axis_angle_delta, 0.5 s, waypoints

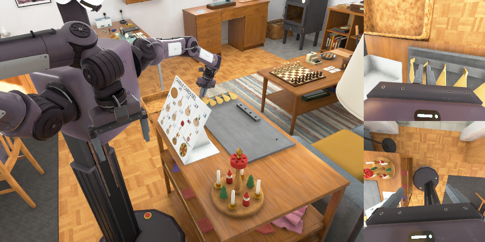R 292 -163 1242, 0 0 -100, -50 -87 0, 110. L 67 752 848, -25 -22 -94, 58 74 -33, 7. Base. Camera 690 -514 1651, -43 70 -57, 88 47 -9

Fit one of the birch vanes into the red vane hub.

right position: 0.0 0.0 0.0; rotation: 0.95 -0.21 -0.21 0.1
left position: 3.5 -3.7 3.7; rotation: 0.27 -0.41 -0.87 11.2; gripper: 0.5
base: 0.0 0.0 0.0
